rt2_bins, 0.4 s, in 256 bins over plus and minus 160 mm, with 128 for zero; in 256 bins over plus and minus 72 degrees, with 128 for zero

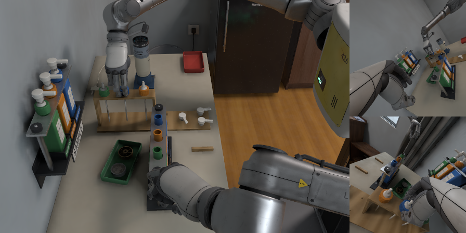R 735 -118 952, 0 3 -100, 8 100 3, 25, tips 15 31 134, 25 72 135, 6 72 135, -11 44 68. L 588 393 1063, 30 -30 -91, -64 64 -42, 30, tips 15 -28 134, 26 -73 135, 7 -74 135, -11 -43 71. Base. Camera 575 807 1638, 0 -75 -66, -100 2 -2

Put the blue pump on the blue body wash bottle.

0 128 128 180 128 128 128 230 127 129 128 128 127 127 128 127 128 128 129 124 128 128 128 128 128 128 181 128 128 128 128 128 128 128 128 128 128 128 128 128 128 128
